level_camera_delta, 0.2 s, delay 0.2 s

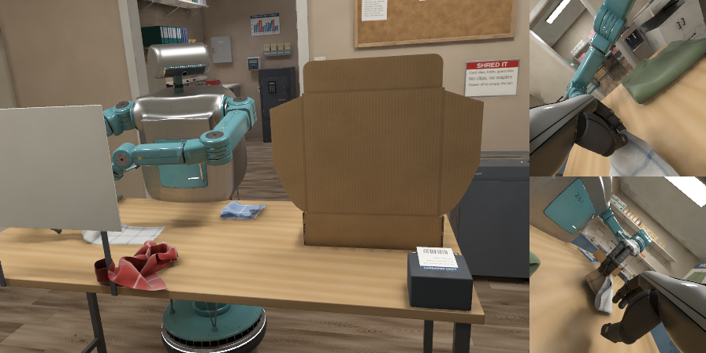R -670 484 1320, 52 85 -6, 84 -53 -10, 40, tips 15 19 125, 21 74 125, 4 75 126. L -575 454 1375, -15 99 3, 98 15 -16, 0, tips 15 -42 123, 21 -57 125, 4 -56 125. Base. Camera 536, -2 27 96, 100 7 0

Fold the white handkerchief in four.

R500499500t500500500i500500500m500499500 L503498500500500500500t500495499i500506498m500502499 B500500500
